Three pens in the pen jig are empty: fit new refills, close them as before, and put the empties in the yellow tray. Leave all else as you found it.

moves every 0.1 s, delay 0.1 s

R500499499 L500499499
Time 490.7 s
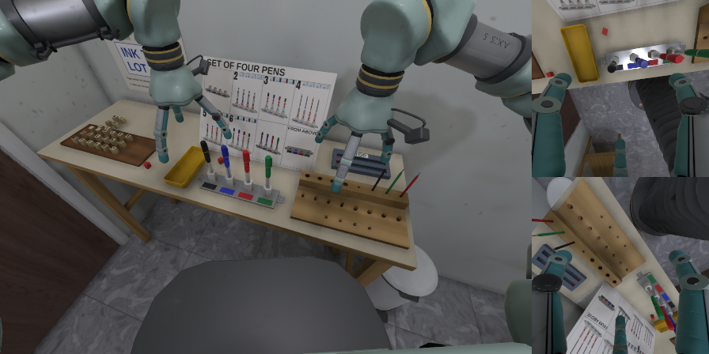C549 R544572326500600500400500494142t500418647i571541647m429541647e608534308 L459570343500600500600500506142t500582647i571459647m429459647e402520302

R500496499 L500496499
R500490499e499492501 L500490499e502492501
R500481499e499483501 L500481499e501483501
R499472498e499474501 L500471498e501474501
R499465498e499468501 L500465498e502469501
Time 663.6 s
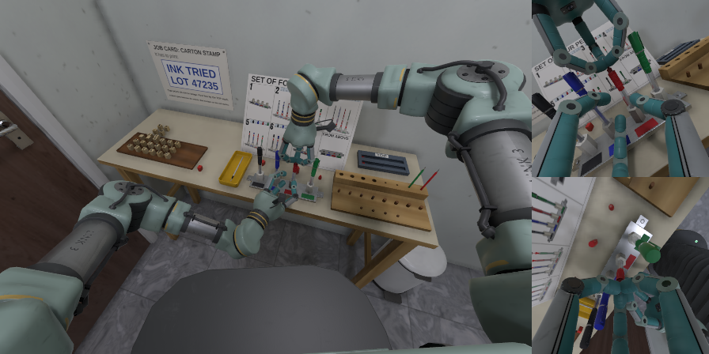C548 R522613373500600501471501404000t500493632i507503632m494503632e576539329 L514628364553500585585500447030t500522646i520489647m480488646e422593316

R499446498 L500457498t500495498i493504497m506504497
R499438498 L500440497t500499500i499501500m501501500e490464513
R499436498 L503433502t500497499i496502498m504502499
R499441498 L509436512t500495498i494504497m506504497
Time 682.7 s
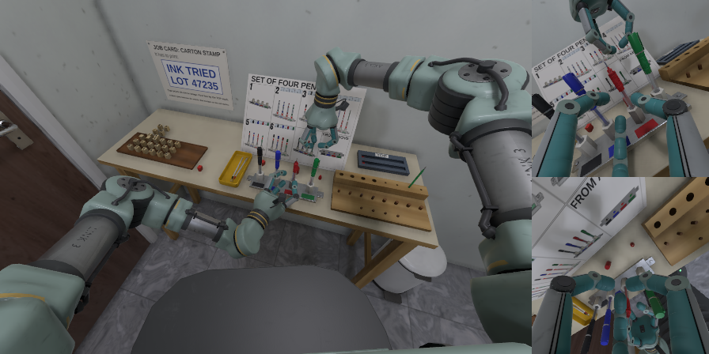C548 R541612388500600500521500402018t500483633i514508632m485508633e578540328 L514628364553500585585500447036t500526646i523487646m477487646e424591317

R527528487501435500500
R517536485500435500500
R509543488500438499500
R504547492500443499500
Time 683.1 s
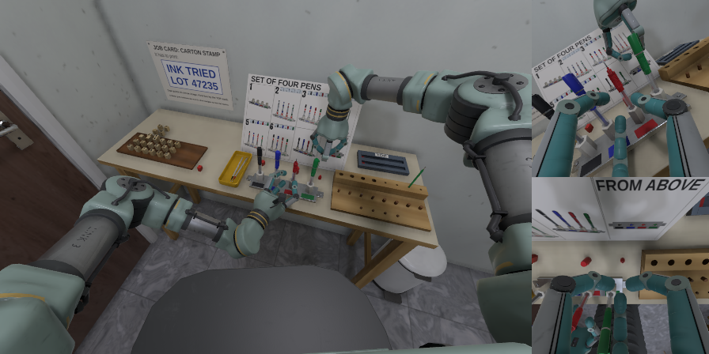C548 R548623385500600500579500439018t500483633i514508632m485508633e584545327 L514628364553500585585500447036t500526646i523487646m477487646e423591318

R501548496500460500500
R500545498500477500500
R499532498
R500518498501497500500
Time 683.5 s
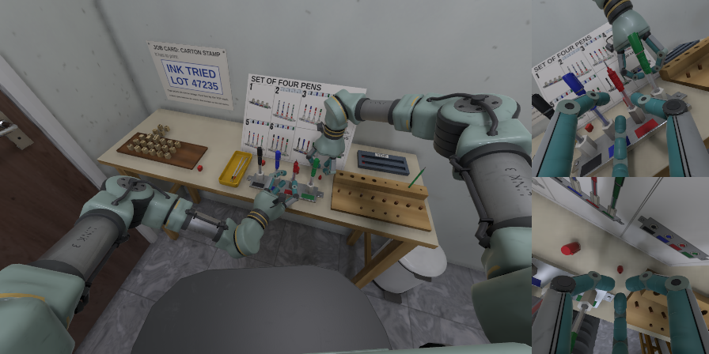C548 R549637384500600499595500470018t500483633i514508632m485508633e583553327 L514628364553500585585500447036t500526646i523487646m477487646e423591318

hold
R499500498
hold
hold
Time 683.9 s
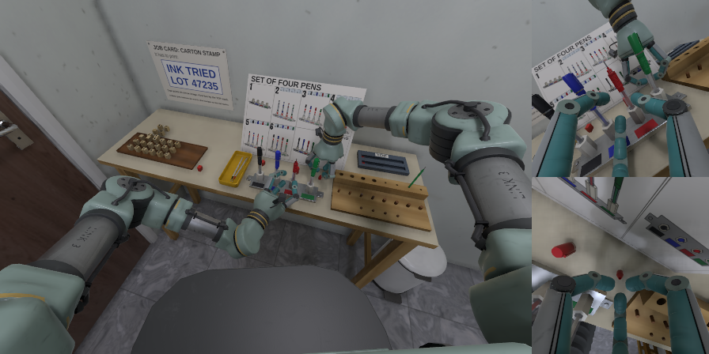C548 R549639384500600500596500471018t500483633i514508632m485508633e583555327 L514628364553500585585500447036t500526646i523487646m477487646e423591318

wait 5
R499498499
hold
hold
hold
hold
R499508498
R499518499
R500524499
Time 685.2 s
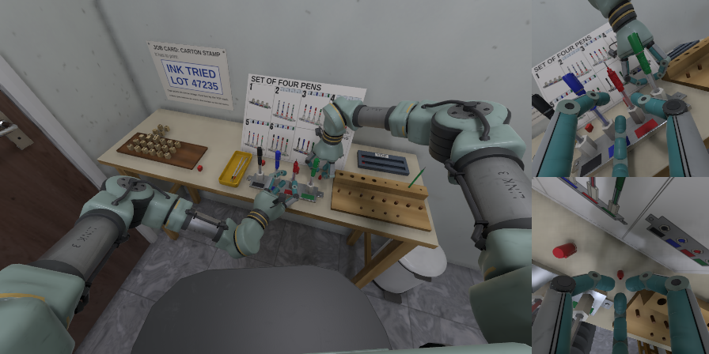C548 R549640384500600500596500470018t500483633i514508632m485508633e583556328 L514628364553500585585500447036t500526646i523487646m477487646e423591318

R500523499
R500515498
R499508498
hold
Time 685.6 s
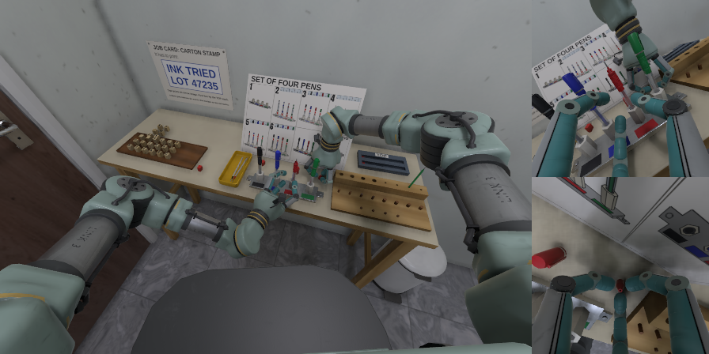C548 R549647384500600500596500470018t500483633i514508632m485508633e582560328 L514628364553500585585500447036t500526646i523487646m477487646e423591318

hold
hold
Rt500506500i496498500m504498500
hold
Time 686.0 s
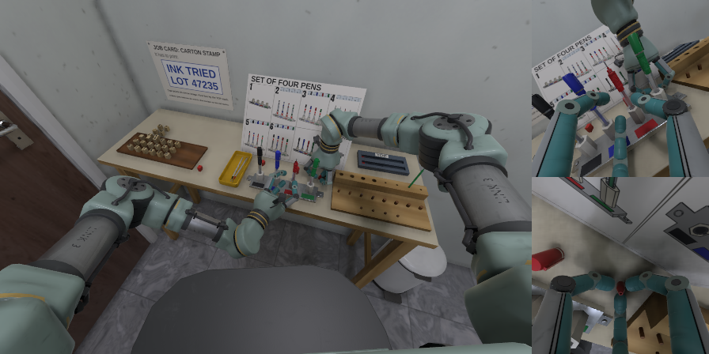C548 R549648384500600500596500470016t500484633i514508632m486508633e581560328 L514628364553500585585500447036t500526646i523487646m477487646e423591318

Rt500505500i496498500m504498500
Rt500505500i496498500m505497500
Rt500501499i498499499m503498498
Rt500505496i493496495m508496494
Rt500508493i488493490m512493489
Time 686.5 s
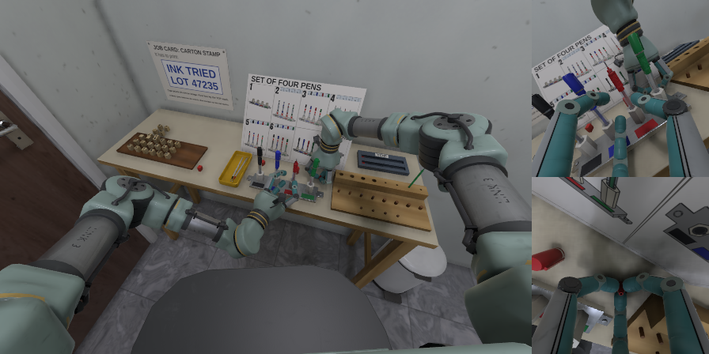C548 R548648384500600500596500470007t500489633i510506632m490506633e582560328 L514628364553500585585500447036t500526646i523487646m477487646e423591318

Rt500510493i487492489m513492489
Rt500509493
hold
Ri487493490
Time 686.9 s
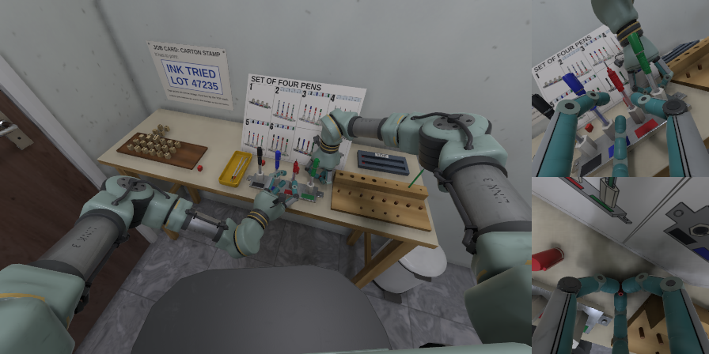C548 R549648384500600500596500470007t500490632i510506632m490506632e581560328 L514628364553500585585500447036t500526646i523487646m477487646e423591318

hold
hold
R500480499
R500461499500499500500
R499440499500493500500
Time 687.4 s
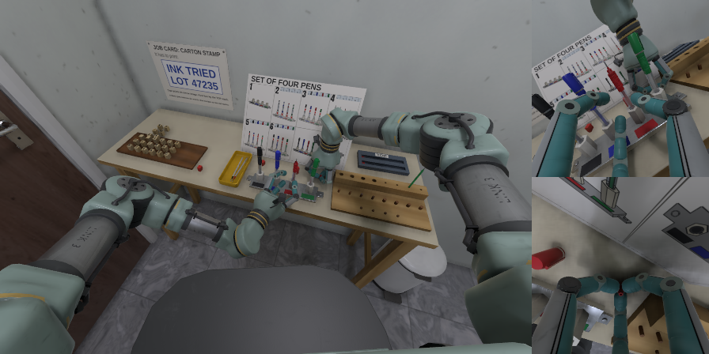C548 R549644384500600500596500470007t500490632i510506632m490506632e582558328 L514628364553500585585500447036t500526646i523487646m477487646e423591318

R497431497500483500500
R493432495500467500500
R487438493500453500500
R479447490500443500500
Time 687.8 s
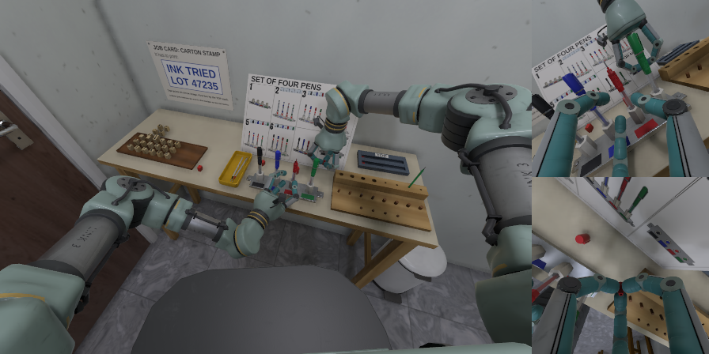C548 R547624384500600501600500498007t500490632i510506632m490506632e585544326 L514628364553499585585500447036t500526646i523487646m477487646e423591318

R471454486499438499500
R464461483499436499500
R459467481500436499500
R455472479500436500500
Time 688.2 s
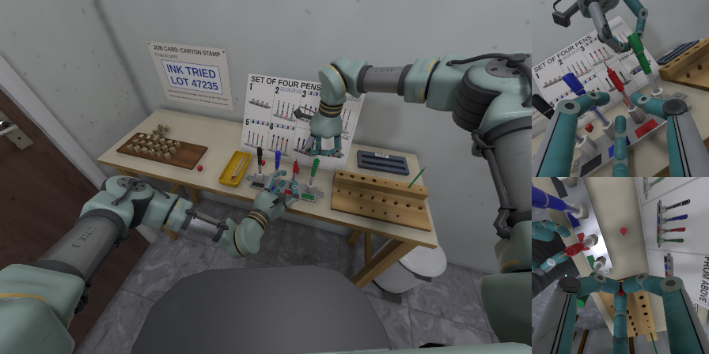C548 R537611379500600500579500561007t500490632i510506632m490506632e581535326 L514628364553500585585500447036t500526646i523487646m477487646e423591318

R454478479500437500500
R459491481500443500500
R467504484500452500500
R478514489499468500500
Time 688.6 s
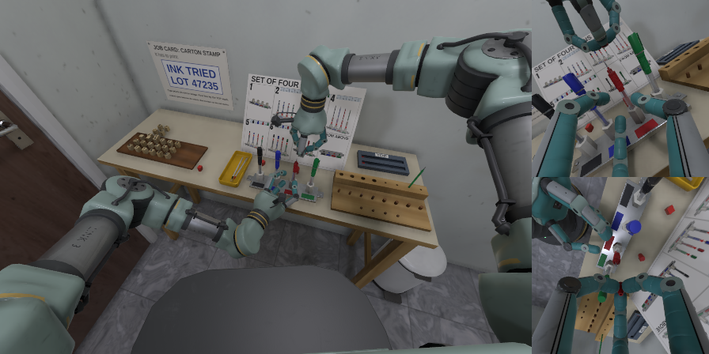C548 R524607374500600501528499596007t500490632i510506632m490506632e575531328 L514628364553499585585500447036t500526646i523487646m477487646e424591318

R489517494499482500500
R496516497
R499514498
R500513498
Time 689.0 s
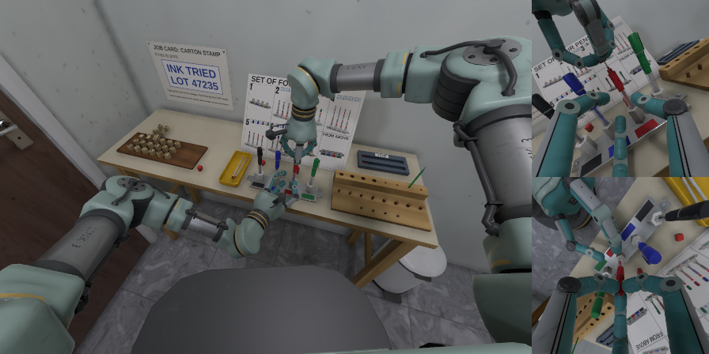C548 R522612373500600500512500599007t500490632i510506632m490506632e574534329 L514628364553500585585500447036t500526646i523487646m477487646e424591318

R500511498500502500500
R500508499501509500500
R500504499501518500500
R500503499500526500500
